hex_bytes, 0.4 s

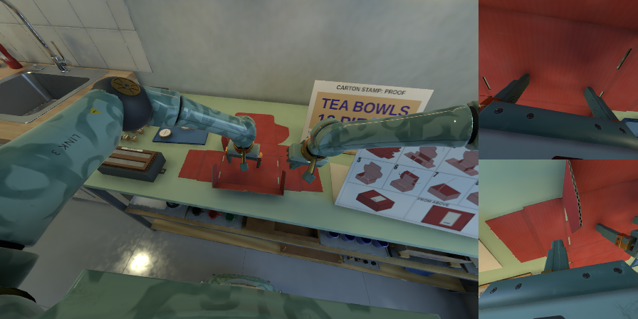R 195 466 341, -12 95 29, -99 -15 8, 0. L 19 524 400, 4 98 18, -98 0 22, 107. Base. Head 6 52. Camera 540, 0 78 62, 100 0 0

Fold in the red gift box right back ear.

4AB7599538E48587FD8BD800800800800800800053800800800800800
